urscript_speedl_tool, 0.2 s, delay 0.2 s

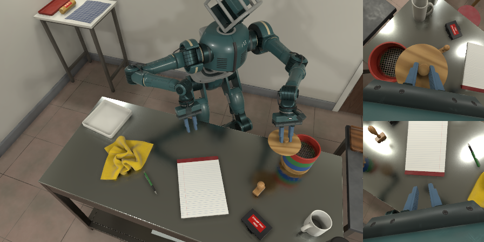R 4 977 742, 15 91 -39, -94 0 -35, 26. L 409 948 646, 5 88 -48, -100 1 -8, 27. Base. Camera 1162, -4 78 63, 100 5 0

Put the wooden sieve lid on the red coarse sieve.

speedl(in_tool([0.000, 0.000, 0.000, 0.00, 0.00, 0.00]), a=5) # right
rq_move(195) # right
speedl(in_tool([-0.008, -0.042, 0.029, 0.03, 0.00, -0.06]), a=5) # left
rq_move(253) # left
set_base([0.000, 0.000, 0.00])
